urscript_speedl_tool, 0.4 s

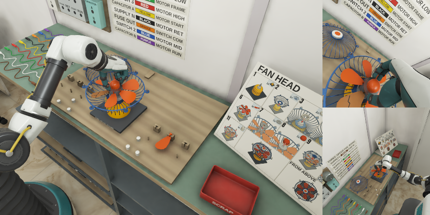R -158 568 659, -1 100 0, 61 0 79, 39, tips 15 19 125, 24 74 125, 6 74 125, -10 40 65, -22 40 58. Base. Camera 731, 1 72 69, 100 -1 0

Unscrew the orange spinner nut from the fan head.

speedl(in_tool([0.002, 0.000, -0.002, 0.00, 0.01, 2.02]), a=5)
rq_move(166)
set_thumb([0.000, 0.016, -0.003])
set_index([0.000, -0.010, 0.000])
set_middle([0.002, -0.012, 0.000])
set_ring([0.000, 0.000, 0.000])
set_little([0.002, -0.004, 0.005])
set_base([0.000, 0.000, 0.000])
